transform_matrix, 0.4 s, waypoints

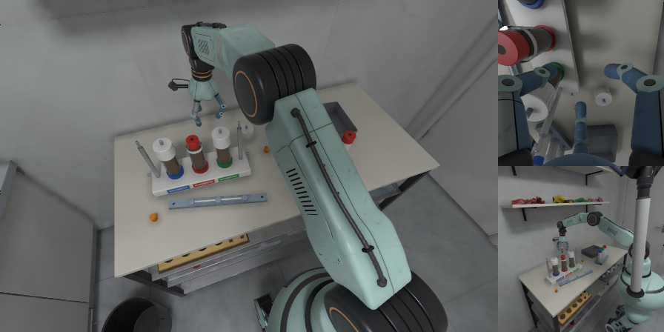R 647 137 212, 1 9 -100, 74 -67 -6, 70, tips 0 -43 146, 37 21 146, -37 21 146. Base. Head -19 55. Camera 38 186 747, 54 -19 -82, -33 -95 0
matrix: 0.673 0.739 0.009 0.647 0.736 -0.671 0.095 0.137 0.076 -0.057 -0.995 0.212; gripper: 0.070; thumb: 0.000 -0.043 0.146; index: 0.037 0.021 0.146; middle: -0.037 0.021 0.146
base: 0.000 0.000 0.000
head: -0.333 0.961

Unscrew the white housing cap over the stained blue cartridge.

matrix: 0.997 0.082 0.011 0.604 0.079 -0.985 0.152 0.226 0.023 -0.150 -0.988 0.242; thumb: 0.000 -0.044 0.146; index: 0.038 0.022 0.147; middle: -0.038 0.021 0.146
base: 0.001 -0.001 0.001
head: -0.329 0.953
